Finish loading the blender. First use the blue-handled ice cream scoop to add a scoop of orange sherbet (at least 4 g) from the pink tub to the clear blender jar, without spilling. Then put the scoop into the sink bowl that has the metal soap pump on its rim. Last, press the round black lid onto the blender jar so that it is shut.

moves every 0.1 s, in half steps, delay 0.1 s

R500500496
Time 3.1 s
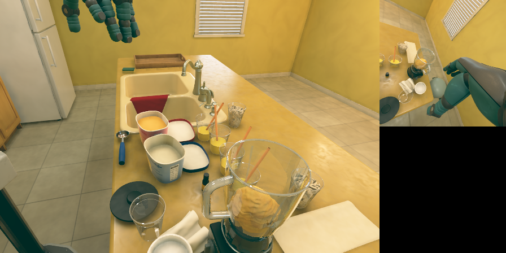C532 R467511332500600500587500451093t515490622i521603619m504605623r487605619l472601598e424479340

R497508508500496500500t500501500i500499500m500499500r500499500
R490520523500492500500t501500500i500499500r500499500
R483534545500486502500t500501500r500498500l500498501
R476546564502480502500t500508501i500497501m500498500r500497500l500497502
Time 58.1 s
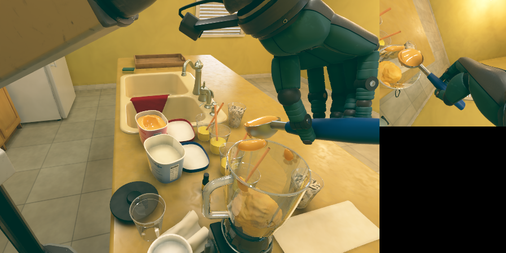C532 R538532303527589464585496553017t515529622i521561622m504560623r488556619l473556607e480499307

hold
hold
hold
hold
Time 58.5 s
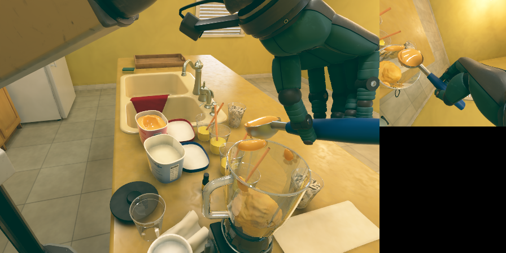C532 R538532303527589464585496553017t515529622i521561622m504560623r488556619l473556607e480499307

hold
hold
hold
hold
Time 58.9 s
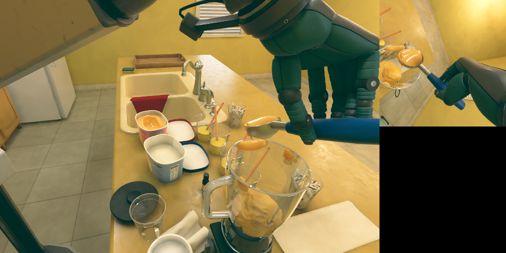C532 R538532303527589464585496553017t515529622i521561622m504560623r488556619l473556607e480499307

hold
hold
hold
hold
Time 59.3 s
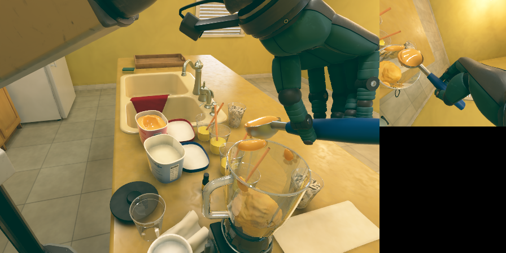C532 R538532303527589464585496553017t515529622i521561622m504560623r488556619l473556607e480499307

hold
hold
hold
hold
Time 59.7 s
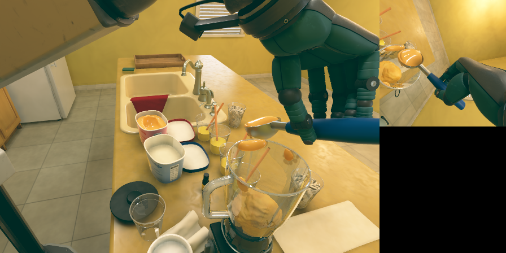C532 R538532303527589464585496553017t515529622i521561622m504560623r488556619l473556607e480499307

hold
hold
hold
hold
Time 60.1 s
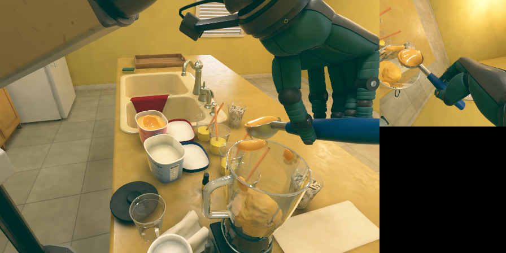C532 R538532303527589464585496553017t515529622i521561622m504560623r488556619l473556607e480499307

hold
hold
hold
hold
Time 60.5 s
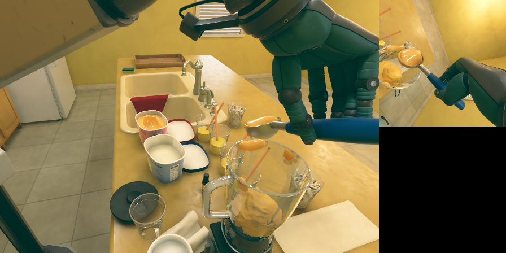C532 R538532303527589464585496553017t515529622i521561622m504560623r488556619l473556607e480499307

hold
hold
hold
hold
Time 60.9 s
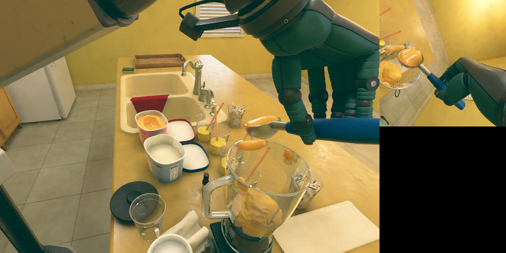C532 R538532303527589464585496553017t515529622i521561622m504560623r488556619l473556607e480499307

hold
hold
hold
hold
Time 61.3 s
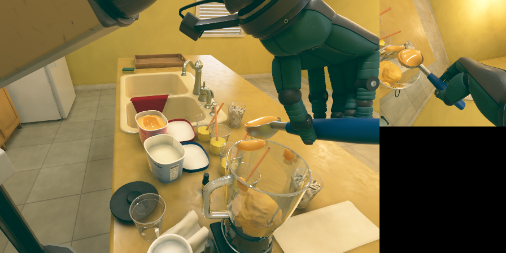C532 R538532303527589464585496553017t515529622i521561622m504560623r488557619l473556607e480499307

hold
hold
hold
hold
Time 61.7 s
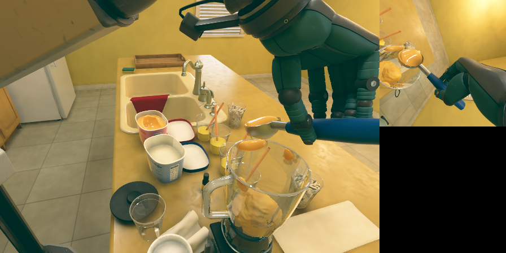C532 R538532303527589464585496553017t515529622i521561622m504560623r488557619l473556607e480499307

hold
hold
hold
hold
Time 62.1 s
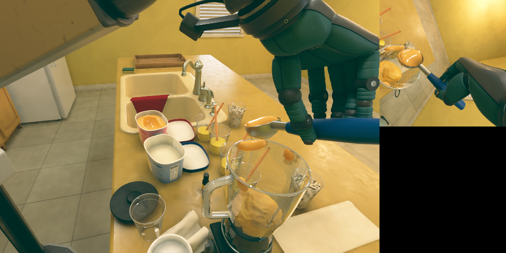C532 R538532303527589464585496553017t515529622i521561622m504560623r488557619l473556607e480499307

hold
hold
hold
hold
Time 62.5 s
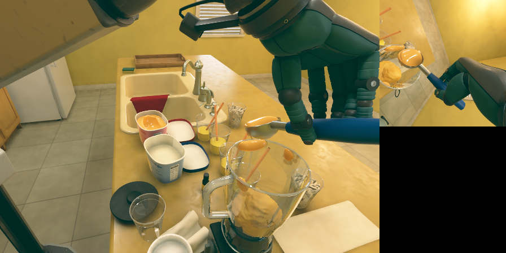C532 R538532303527589464585496553017t515529622i521561622m504560623r488557619l473556607e480499307

hold
hold
hold
hold
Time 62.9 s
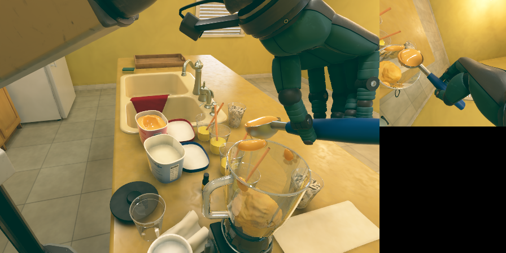C532 R538532303527589464585496553017t515529622i521561622m504560623r488557619l473556607e480499307

hold
hold
hold
hold
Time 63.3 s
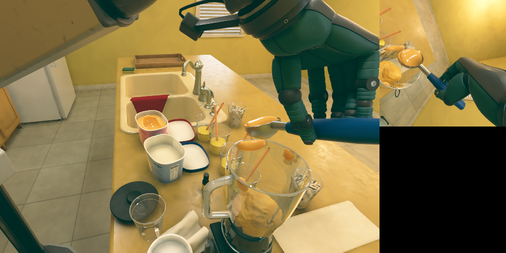C532 R538532303527589464585496553017t515529622i521561622m504560623r488557619l473556607e480499307

hold
hold
hold
hold
